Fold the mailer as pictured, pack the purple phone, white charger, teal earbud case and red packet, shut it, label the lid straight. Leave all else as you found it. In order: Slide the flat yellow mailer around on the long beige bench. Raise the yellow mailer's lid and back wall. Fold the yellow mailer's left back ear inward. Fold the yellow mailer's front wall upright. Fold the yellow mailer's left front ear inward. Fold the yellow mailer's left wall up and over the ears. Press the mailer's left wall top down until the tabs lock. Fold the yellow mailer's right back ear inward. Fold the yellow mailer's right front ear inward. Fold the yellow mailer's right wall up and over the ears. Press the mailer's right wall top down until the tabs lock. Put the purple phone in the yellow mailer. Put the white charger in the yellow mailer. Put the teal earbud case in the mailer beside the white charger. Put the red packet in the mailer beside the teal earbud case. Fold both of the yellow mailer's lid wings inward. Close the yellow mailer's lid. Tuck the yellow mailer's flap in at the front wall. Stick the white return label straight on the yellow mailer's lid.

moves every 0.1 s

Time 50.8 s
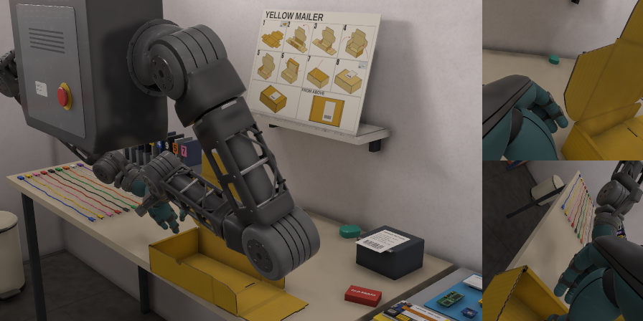C517 R456640580534588534438494578020t515530624i521564625m504565625r488565622e511605479 L449647616536560428409505459049t515483624i521420625m504419625r488416621e346560651

R544500461507497514500t500503500i500496500r500496500 L483496493516509490500
R546502462507496515500i500499500m500498500 L483496493516509490500
R545503465506497515500t501510498i500494499m500497499 L482496494516508490500i500499500
R544504468505499516500t500503499i500499499m500498499 L483497493517508490500
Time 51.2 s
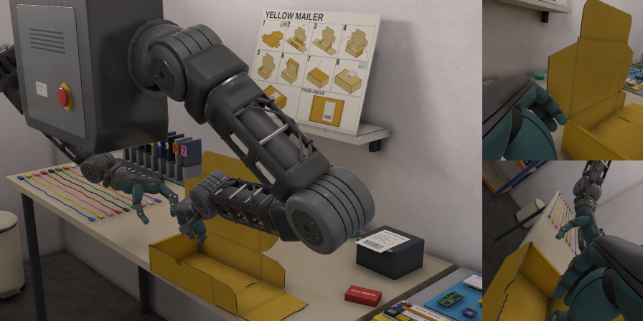C517 R473641565514589543438474574010t516535623i521560625m504561625r488562622e527582455 L442646614537570439407525472057t515489624i521417625m504417625r488416621e342556648

R543505471504500517500t500507498i500496499m500497499 L484497492517508491500
R542505474503501518500t499496501i500502501m500501500 L485497492516509491500
R542505480501503518500 L489497491516509492500
R541505483500504519500 L493497490517510493500
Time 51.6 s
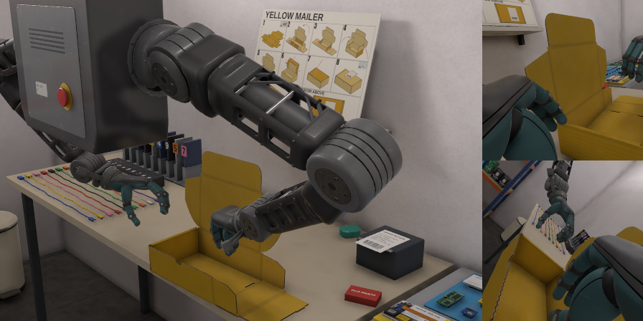C517 R489643555493588546448457574012t515533624i521561625m504561625r488562622e533563446 L437645611540578452409541491057t515489624i521417625m504417625r488416621e339552647

R540505484499505519500 L498497488517510495500
R540506483499505520500 L503498486517510496500
R539506483499504520500 L508498484518509498500
R539506483499504519500 L512499482518509499500
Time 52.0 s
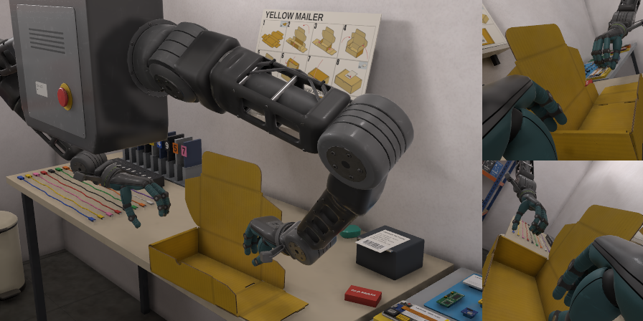C517 R504645548472584547466446577014t515533624i521561625m504562625r488562622e537555446 L438645606538586467411544514057t515489624i521417625m504417625r488416621e338552645

R539506484499504519500 L516499481518510501500
R539508486498505519500 L519499481518510501500
R538512494499504518500 L520499480518509501500
R535517505499504517500 L520500480518509501500
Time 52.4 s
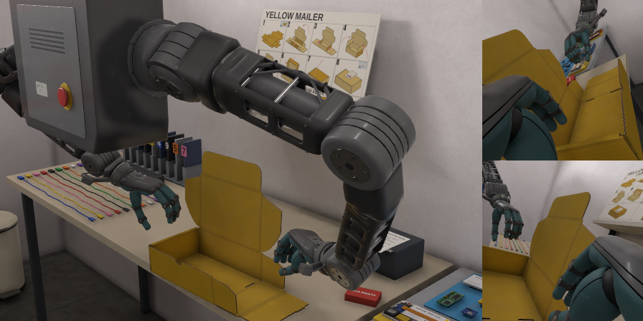C517 R519648544454575548485441579014t515533624i521561625m504562625r488562622e538556449 L446645598534593485414537536057t515489624i521417625m504417625r488416621e340558645

R532523520499503515500 L520500480518509502500
R529527532499503513500 L520499481519510502500
R522526540500502509500 L520500480518510502500
R511522541500501505500 L519501479518510502500
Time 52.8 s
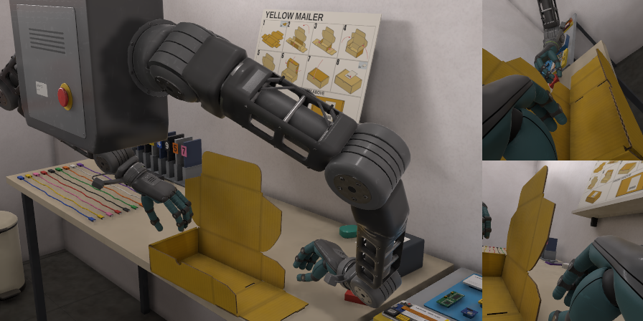C517 R529657556444567549498440580014t515533624i521561625m504562625r488562622e542569464 L454645591531595505420524555057t515489624i521417625m504417625r488416621e347568647

R494515538 L520503479517509502500
R480508531499501500500 L521507481516509502500
R481503518 L522518486514508503500
R491501506 L523528490511506504500
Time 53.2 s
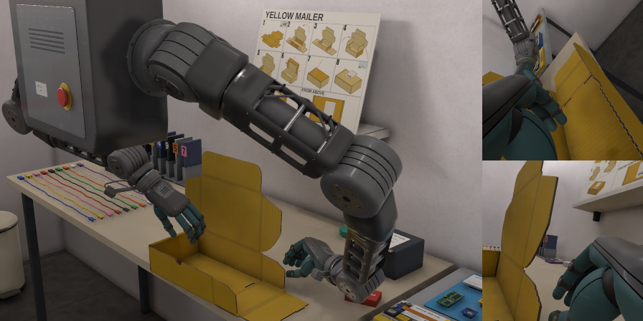C517 R524661567443566549499440580014t515533624i521561625m504562625r488562622e541575472 L462649585530593521427508568057t515489624i521417625m504417625r488416621e357583643

L523535494507505504500
L521537497505504504500
L514534501
L509528502501501502500
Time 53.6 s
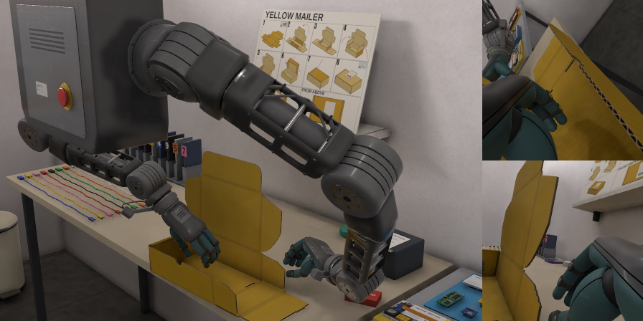C517 R524660567444567549499440580014t515533624i521561625m504562625r488562622e541575472 L469663584527593526430500571057t515489624i521417625m504417625r488416621e367594638

L504523502500500501500
L503519502
L501512502
hold
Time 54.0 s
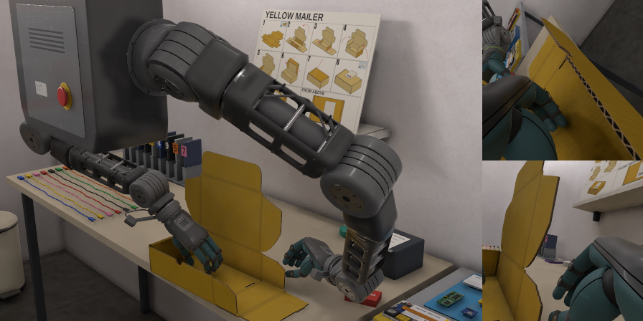C517 R524661567444567549499440580014t515533624i521561625m504562625r488562622e541575472 L471667583528593524430502572056t515489624i520420624m504417625r488416621e369595637

Li502496501
Li502495501
Li502494502
R497499493501500499500
R490500481501500498500 Lt501501500i503493502
R483500471502500496500 Li503492501
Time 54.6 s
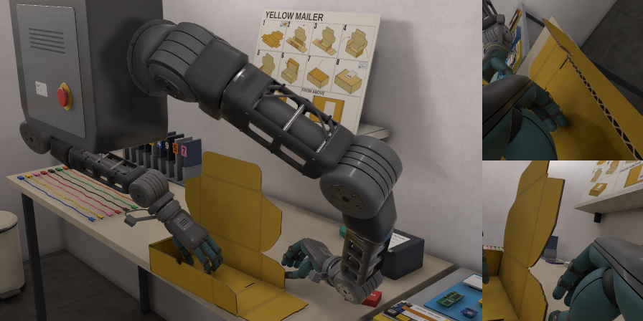C517 R522661564445567550498440580014t515533624i521561625m504562625r488562622e541574469 L471667584529593524430503572056t515489624i520420625m504417625r488416621e369595637

R479500468503500493500 Lt500501500
R475501473504500490500 Li503491501
R470502478504500488500 Li503490501
R465503487505499486500
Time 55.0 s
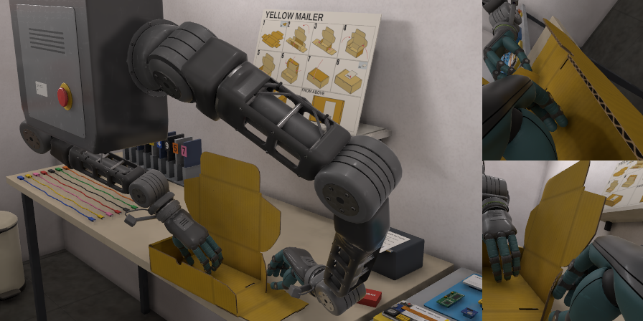C517 R512661554453571553491437577014t514533624i521562626m504562625r488562622e537572459 L471667584529593523431503572056t515490624i521420626m504417625r488416621e368595637

R463503496505499485500 Li502489500
R464503506505498485500e493507496 Li502488500
R467502514504498486500
R474501522503498487500 Li503488500
